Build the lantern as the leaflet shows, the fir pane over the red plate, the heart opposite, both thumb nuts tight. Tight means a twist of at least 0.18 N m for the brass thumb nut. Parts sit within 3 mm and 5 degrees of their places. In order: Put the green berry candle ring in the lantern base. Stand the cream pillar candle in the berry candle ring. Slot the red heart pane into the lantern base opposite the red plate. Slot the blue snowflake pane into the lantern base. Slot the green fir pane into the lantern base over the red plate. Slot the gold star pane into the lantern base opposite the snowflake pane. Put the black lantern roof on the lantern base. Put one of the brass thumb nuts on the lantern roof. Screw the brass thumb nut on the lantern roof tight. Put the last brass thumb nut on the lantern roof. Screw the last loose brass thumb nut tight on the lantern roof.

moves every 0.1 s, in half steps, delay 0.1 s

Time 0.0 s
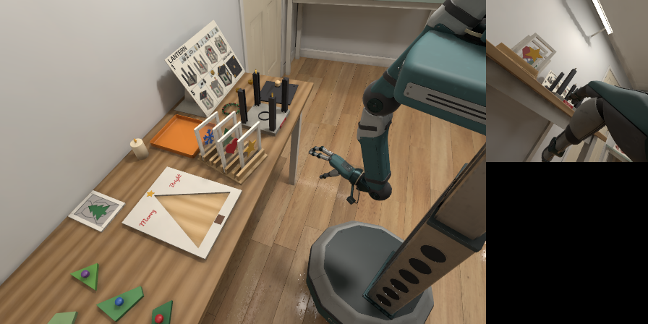C548 R555704423434554552466416543096t515488623i521606624m504606625e585614402

hold
B501500497
B504500488
B509500475
B513500463
B517499452
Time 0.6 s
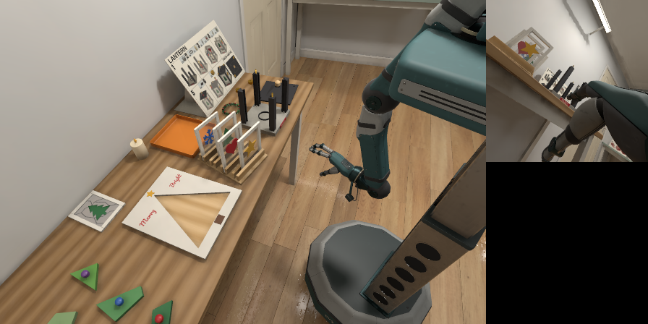C548 R557704429438554557468416545096t515488623i521606624m504606625e585614407

R501500503 B520499443
B523499436
B525498429
R500500500500500500500 B527498424
B527498423
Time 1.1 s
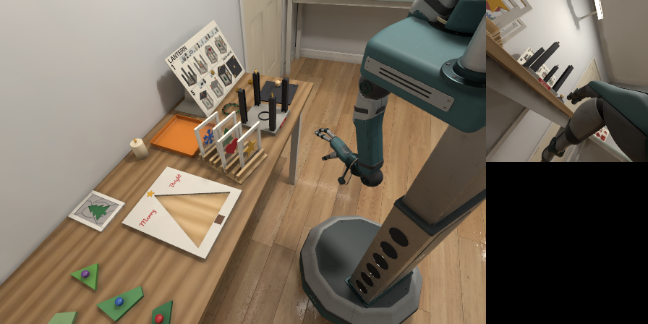C548 R567704454454554570481416551096t515488623i521606624m504606625e588614425

B527498424
B527498425
B526498428
B524498434
B521499442
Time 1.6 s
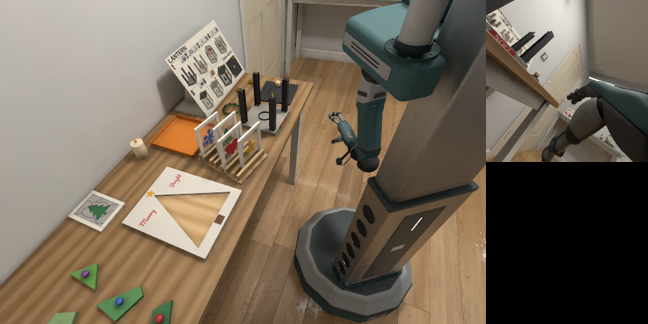C548 R584704477475554580495416555096t515488623i521606624m504606625e597614443

B518499452
B514499462
B510499472
B505500484
hold
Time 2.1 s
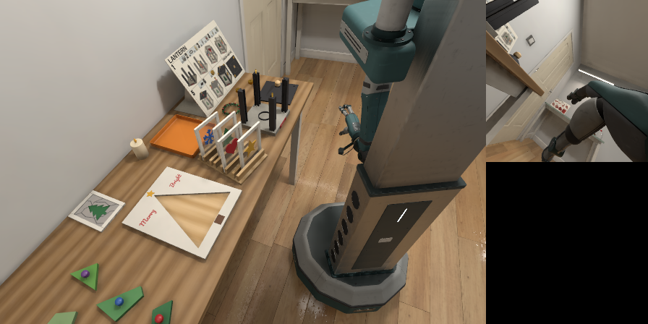C548 R595704486485554583502416555096t515488623i521606624m504606625e603614451

R499500497
hold
hold
hold
R489472530486496497500t500510501i500490501m500489500
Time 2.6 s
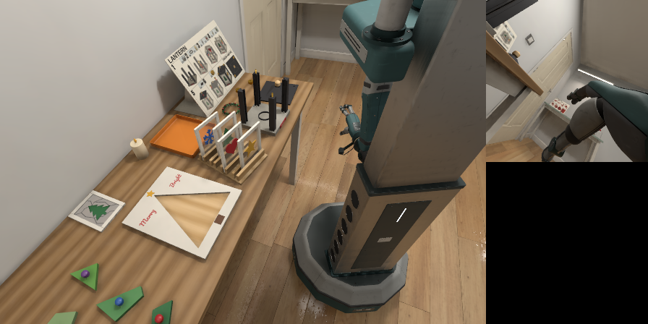C548 R595704486485554583502416555096t515488623i521606624m504606625e603615451

R478442561471494494500t500511501i500488501m500488500
R470428577466492492500t500513501i500487501m500488500
R469428574466492492500t500512500i500489500m500488500
R466426570468492492500t500512500i500489500m500488500
R464428569468492492500t500512500i500490500m500488500
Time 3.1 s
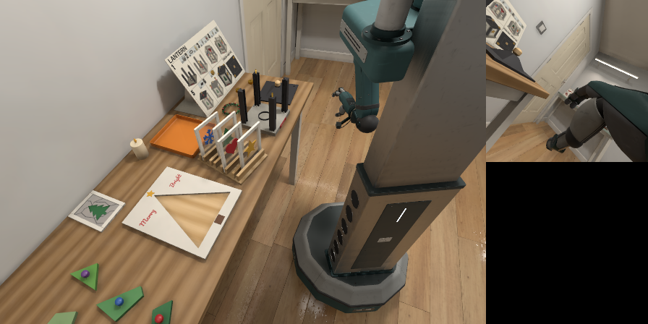C548 R587688503485576563493436576066t515506624i521587626m504587625e595585484

R460426569467490490500t500512500i500489500m500488500
R454426567470488489500t500511500i500488500m500488500
R446424560472486488500t500509500i500495500m500495500
R443424554475484487500t500502500i500495500m500495500
R436424546478482486500t500502500
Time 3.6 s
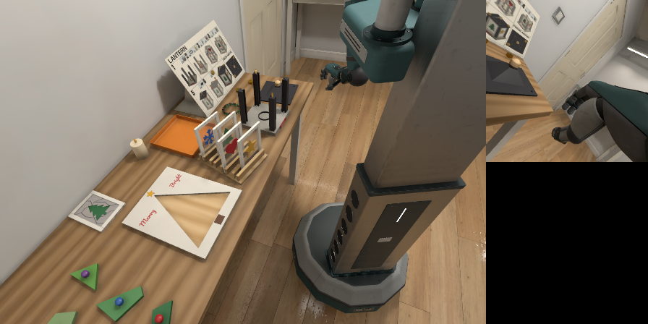C548 R575668519489592538478460589039t515520625i521574626m504574625e585546497

R430424540481482488500i500496499m500498499
R425426531486480488500t501510498i500492498m500496499
R421428522489478487500t500503500i500497500m500499500
R417430513490476488500t500508499i500496500m500497500
R416432506492476489500t499497501i500504501m500501501
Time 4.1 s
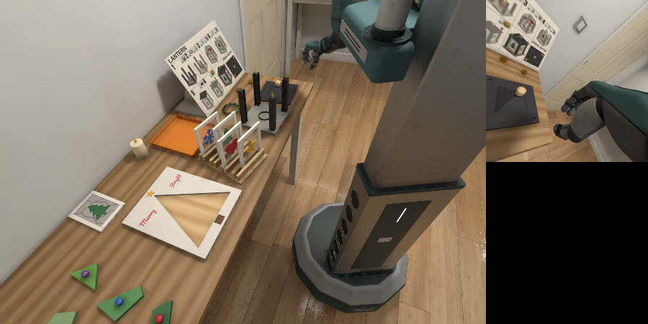C548 R553647526495597523454477586027t515527624i521567625m504570625e574517491

R414432501494476490500
R413434498497476489500
R412436493497474489500m500501500
R407442488497474489500
R403448484497474489500
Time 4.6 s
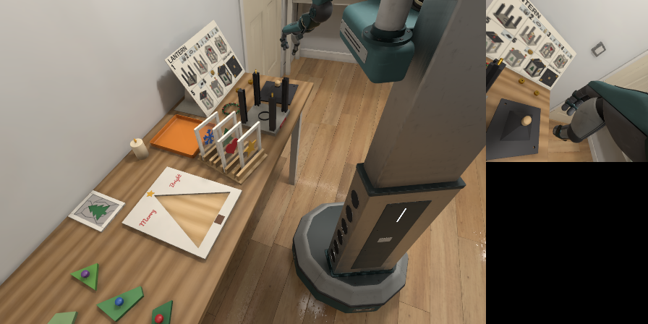C548 R532632525499598520435485575033t515523625i521571625m504571626e565499478

R403456479497472489500
R399464473498472490500
R398474467500472491500
R399484461501470489500
R401490456501470489500
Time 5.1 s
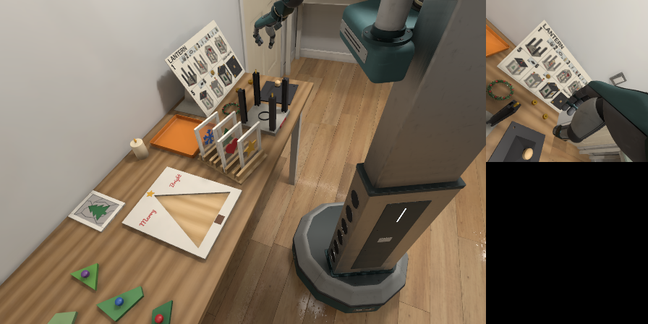C548 R506624517505598519417493555033t515523625i521571625m504571625e556494468

R402496450502472492500
R405498449502472492500
R416498450502474492500
R431498455503480495500
R454498467501486498500
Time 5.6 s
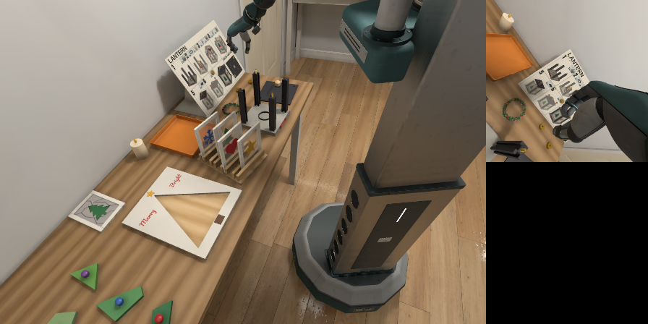C548 R484623505507597523406499533033t515523625i521571625m504571625e547497459

R473498479501492498500
R486500488
hold
R498500499500500500500
hold
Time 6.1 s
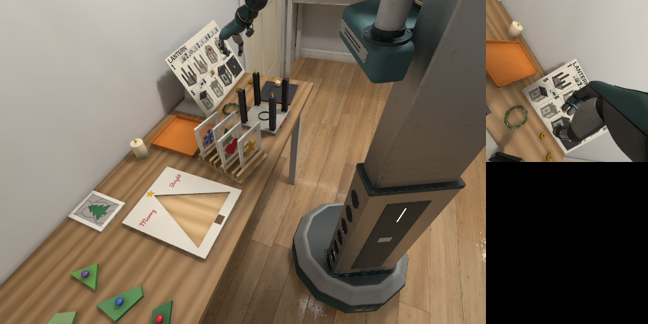C548 R480623503507597523404500529033t515523625i521571625m504571625e545498458

hold
R503504499
R501514498e500514500
R500526500e501528498
R500538500e501538498
R500544500e499544502
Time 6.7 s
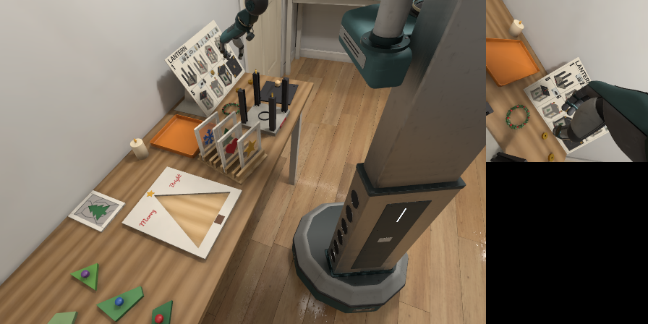C548 R480628502507597523404500529033t515523625i521571625m504571625e545503458

R500552500e496550503
R500548500e499548502
R502546501e500544500
R502542501e500542500
R500542500e500542500
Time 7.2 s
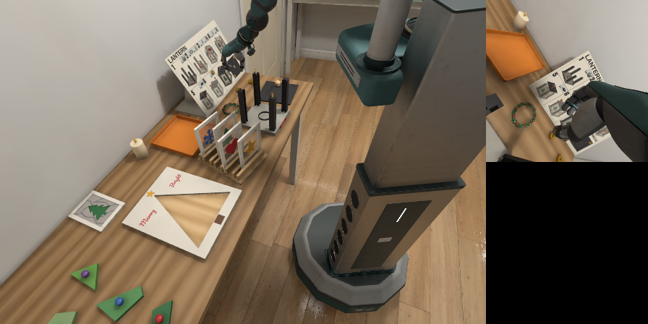C548 R480641503507597523404500529033t515523625i521571625m504571625e544516458

R500542500e500542500
R501542498e500540500
R500536500e500538500
R500538500e500538500
R500538500e500538500
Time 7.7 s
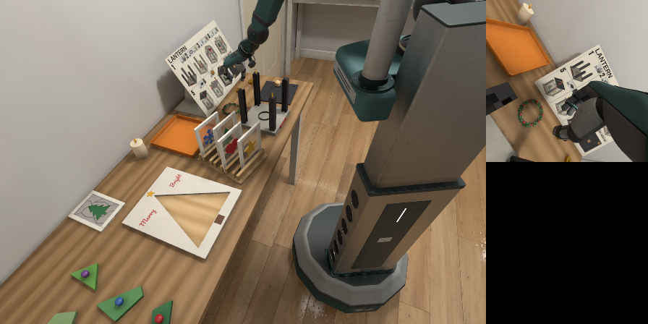C548 R480652503507597523404500529033t515523625i521571625m504571625e544527458

R500536500e501538498
R500540500e501540498
R503544499e500542500
R502540501e500540500
R500538500e500540500
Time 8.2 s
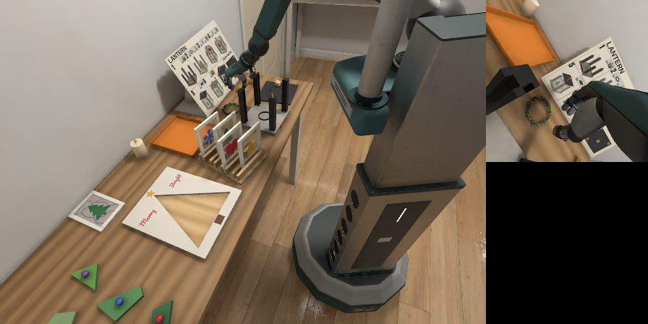C548 R480663503507597523404500529033t515523625i521571625m504571625e544538458

R500538500e500540500
R500540500e500540500
R500534500e503536499
R500524500e504528497
R501512498e504516497
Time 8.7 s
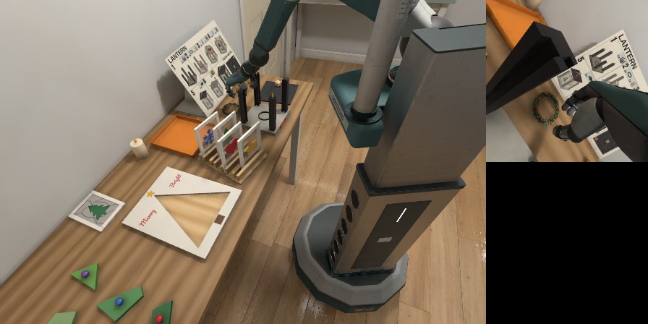C548 R480673503507597523404500529033t515523625i521571625m504571625e545547458

hold
hold
hold
hold
hold
R499502497503502511500
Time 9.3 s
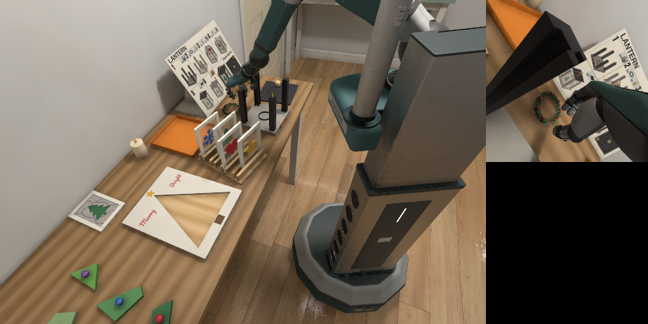C548 R480673502507597523404500529033t515523625i521571625m504571625e545548458

R497504494506504519500
R497506492508504520500
R497504492507504517500
R498504495503504513500
R499504497501502507500
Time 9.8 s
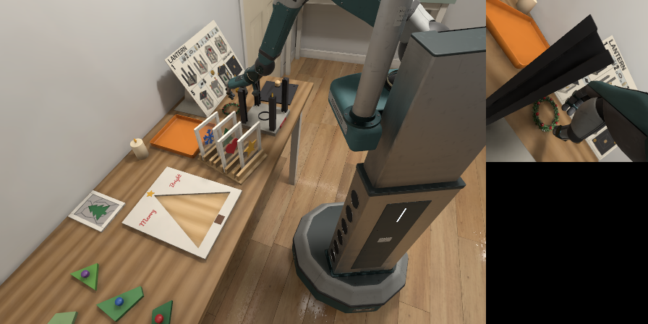C548 R478674501493596528407484532033t515523625i521571625m504571625e544549457

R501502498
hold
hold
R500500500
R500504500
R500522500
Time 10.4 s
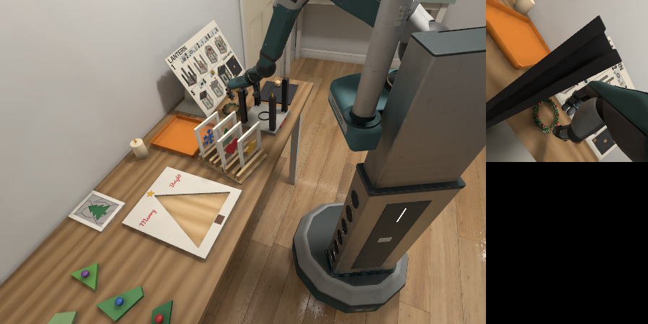C548 R478674501492596528407483533033t515523625i521571625m504571625e544550457

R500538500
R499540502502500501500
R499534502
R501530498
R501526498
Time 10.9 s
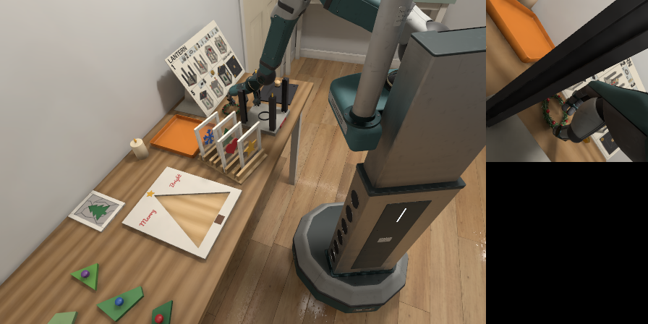C548 R478684501492595529407482532033t515523625i521571625m504571625e541557459

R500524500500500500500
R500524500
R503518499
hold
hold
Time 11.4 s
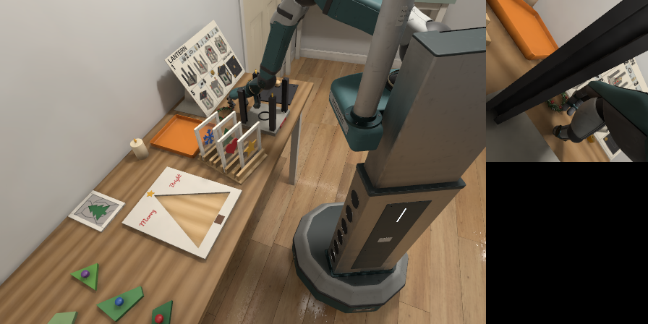C548 R478686501490595529407481532033t515523625i520570625m504571625e540560460

R503492499i501501501
R504468500i502502501
R501446503
R502442501i500499500
R502464501i499499500
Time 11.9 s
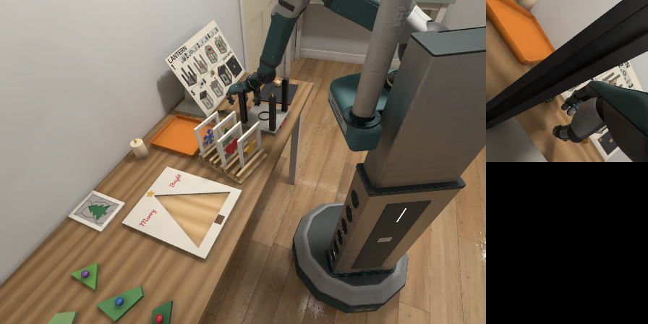C548 R478677501492595529407482532034t515523625i522572626m504571625e543552458

hold
hold
hold
R494466503498498495500
R485438508497494487500
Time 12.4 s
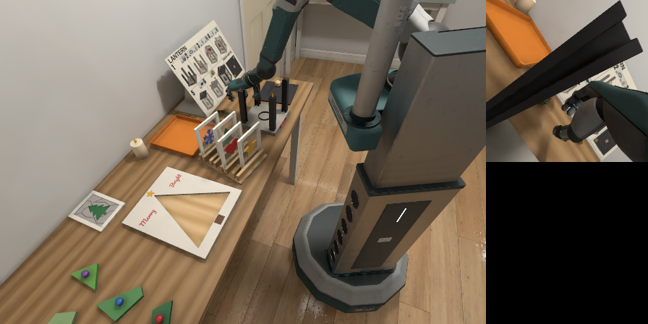C548 R478673501493596528407484532034t515523625i521571626m504571625e544549457

R477450513497490480500
R471478517496486473500
R466494518495484470500
R466498518494484472500
R467500517494486472500
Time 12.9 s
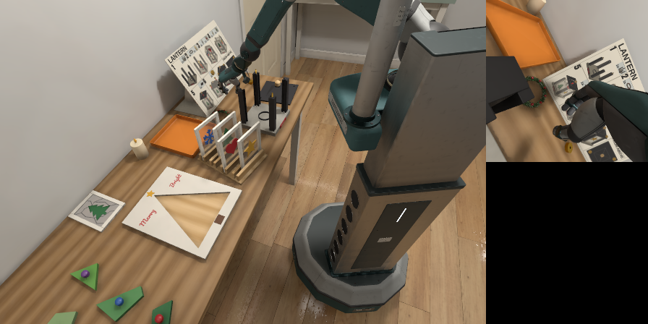C548 R471667505513596525402508520034t515523625i521571626m504571625e544549457

R467500517493484474500
R470500514494486477500
R476500512494488481500
R485500508496492487500
R493500505497494492500
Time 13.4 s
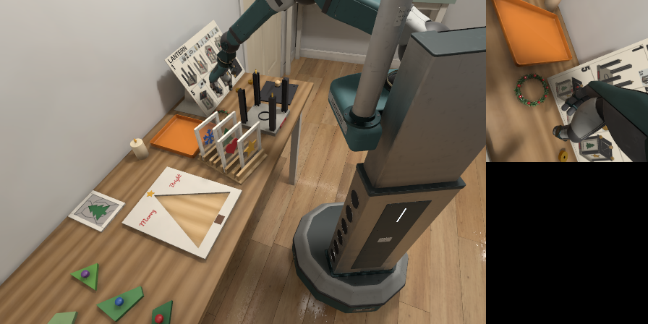C548 R464667509529593522404528508034t515523625i521571626m504571625e539561459

R496498503
hold
hold
hold
B496500500
B483500498
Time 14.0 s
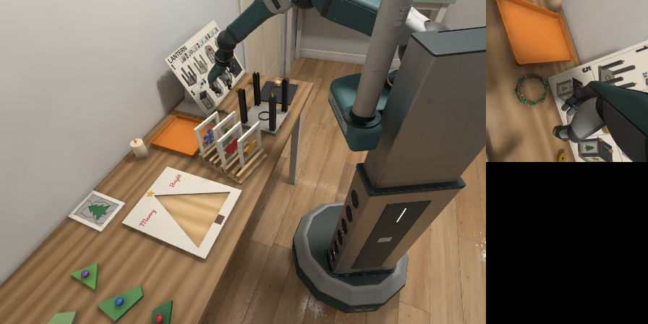C548 R464667509530593522405529506034t515523625i521571626m504571625e539562458

B467500496
B457500495
B456500496
B465500496
B481500497
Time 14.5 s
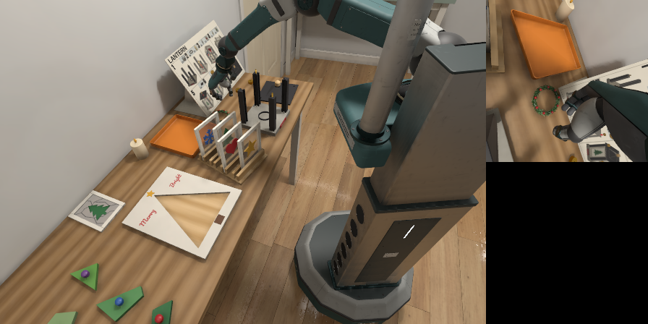C548 R466666492530593522405529508034t515523625i521571626m504571625e540562440

hold
hold
hold
hold
hold
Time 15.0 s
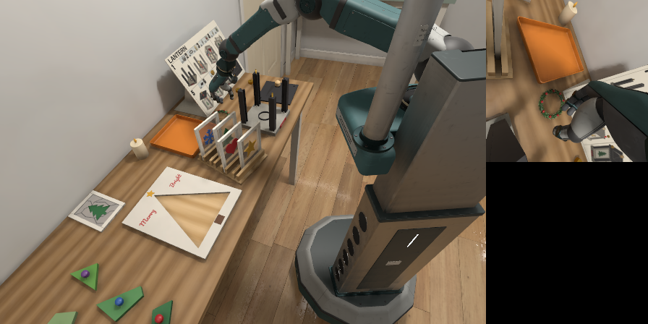C548 R467667490530593522405529508034t515523625i521571626m504571625e541562439

hold
hold
hold
R500522500
R500542500
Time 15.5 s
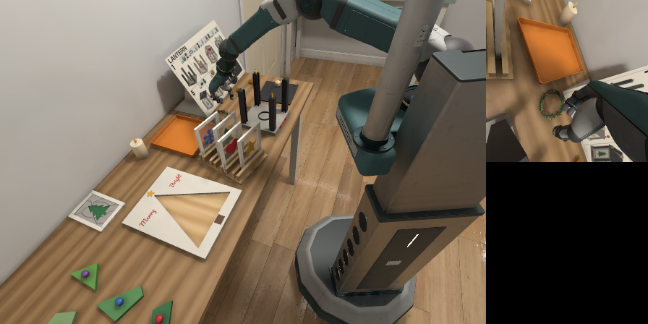C548 R467667490530593522405529508034t515523625i521571626m504571625e540563439

R500538500
R500522500
hold
R502502501
hold
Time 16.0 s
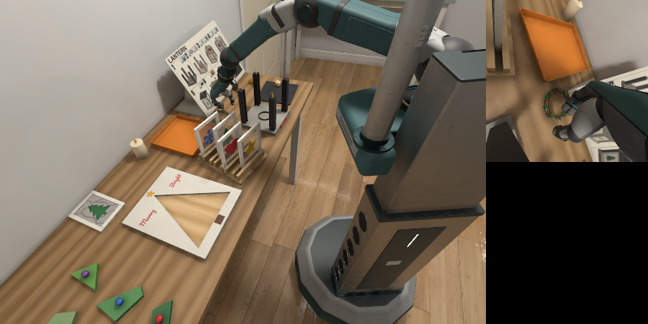C548 R467674490530593522405529508034t515523625i521571626m504571625e539567439

R500500500
R500502500
R498520499
R496538500
R495540502
R497532501
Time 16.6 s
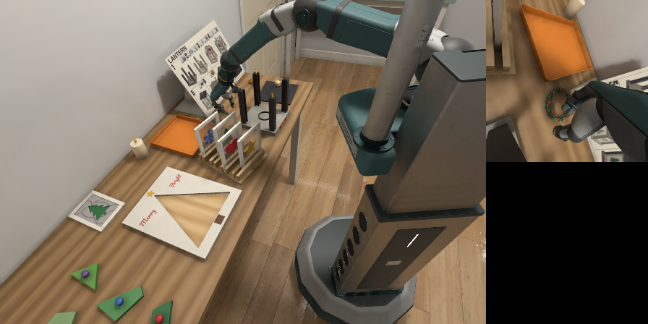C548 R466679490531593521405530508034t515523625i521571626m504571625e538573440

R500528500
R500524500
R501526498
R500522500
R502514501
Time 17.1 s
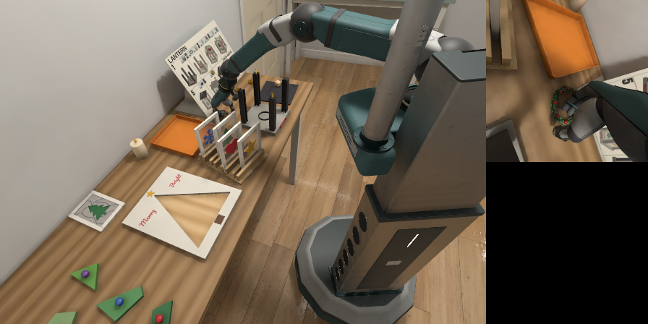C548 R466687490530593521405529508034t515523625i521571626m504571625e538578440

hold
R503504499i500502500
hold
Rt500506500i501496500m500495500
hold
Rt500506500m500495500
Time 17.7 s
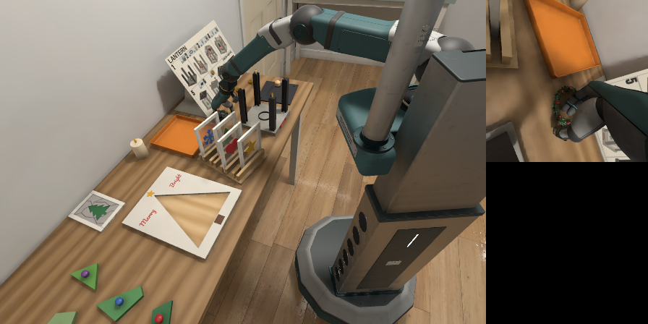C548 R466687490530593522405529508026t515526625i521567625m504568626e537579440

Rt500505500i500496500m500494500
Rt500505500i500496500m500495500
Rt500505500i500496500m500494500
Rt500505500i500496500m500494500
Rt500501500i500495500m500497500
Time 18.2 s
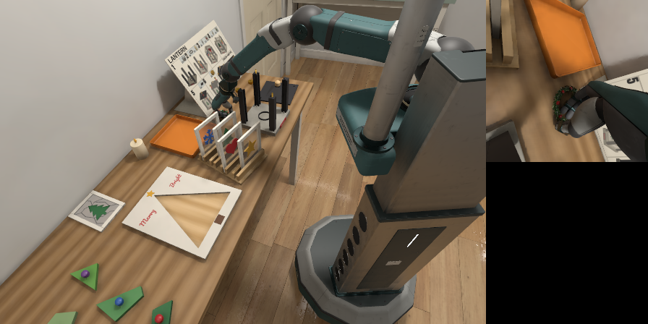C548 R466688490530593522405529508014t515532625i521562625m504561626e537579440

Rt501506498i500497499m500499499
Rt501513496i499495498m500498498
Rt502518494i499492497m500496498
Rm500495498
Ri500490497m500494498
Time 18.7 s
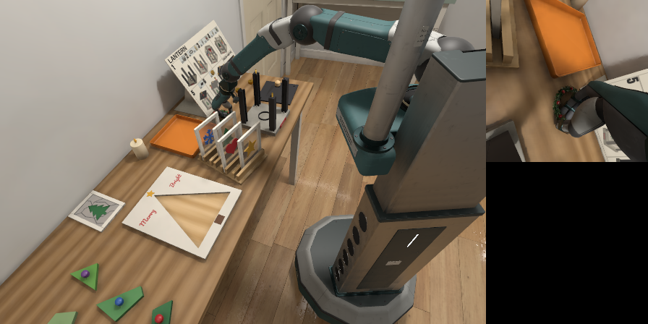C548 R466688490530593522405529508011t515534624i521561625m504561626e538579440

hold
hold
R500488500
R500474500
R500456500
R502448501
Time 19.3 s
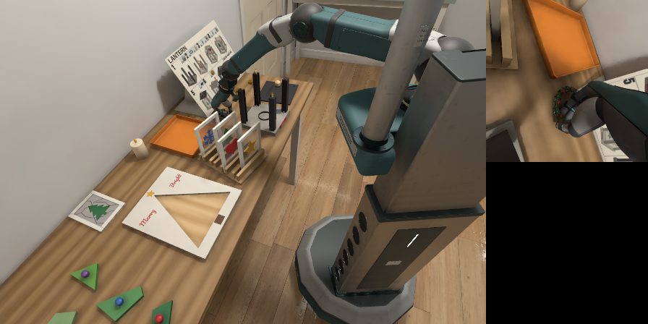C548 R466684490530593522405529508011t515534624i521561625m504560626e538574440

R502462501
hold
hold
hold
R500454500
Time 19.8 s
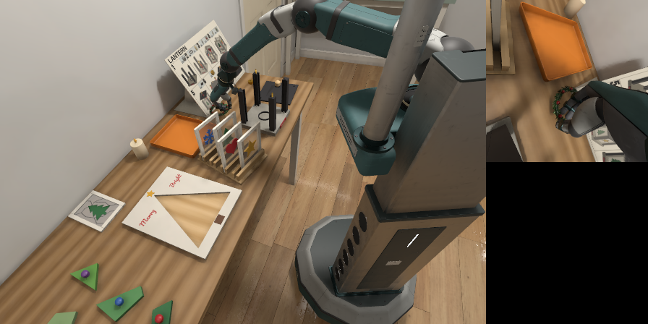C548 R466678491530593522405529508011t515534624i521561625m504560626e539571440

R500410500
R500392500
R501394498
R504394500
R513396500
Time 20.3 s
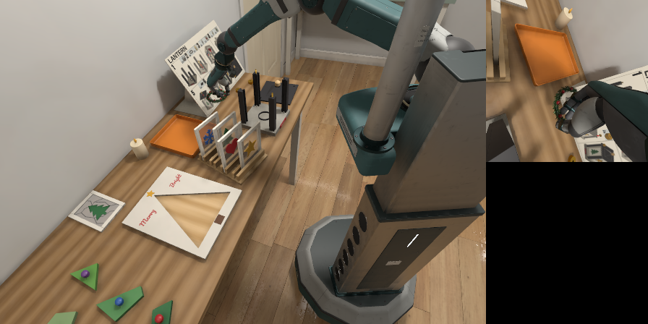C548 R466655490530593522405529508011t515534624i521561625m504560626e543553437

R530402498500502500500
R550414494500504500500
R573434490498506499500
R591458486498508499500
R600484484498510499500
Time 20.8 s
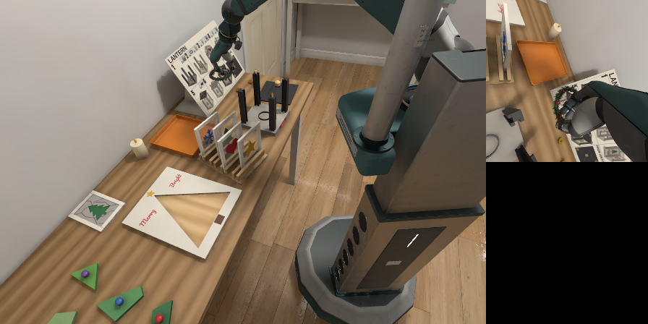C548 R479632489530593521405529512011t515534624i521561625m504560626e556532431

R604500482498510499500
R603510479500508500500
R600512475500508500500
R591512477498508499500t500515495m501494497
R574510479498506499500
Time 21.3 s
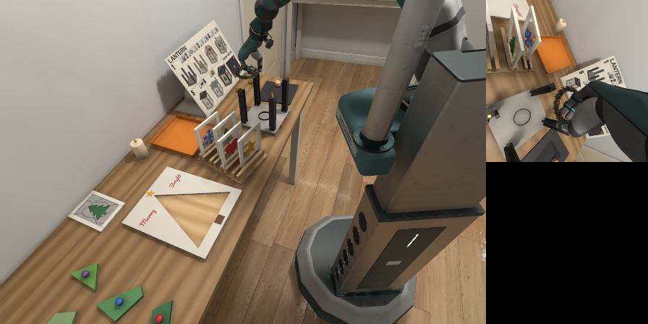C548 R506633482531593519406528520011t515534624i521561625m504560626e570519426

R550508485498504499500
R531504491
R515502497
hold
R501498503500500500500
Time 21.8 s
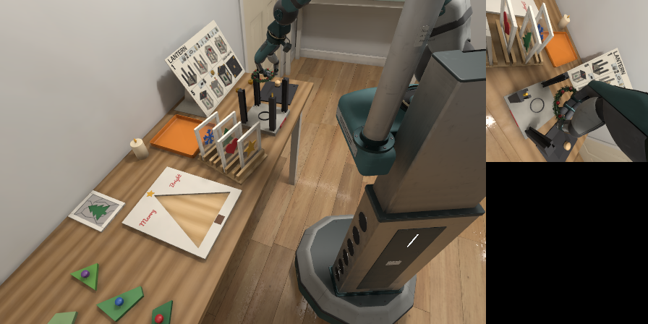C548 R515635479533593518407528522011t515534624i521560625m505560625e574516424

hold
R500500500t502512496
hold
Rt501495503i500501502m499500502
hold
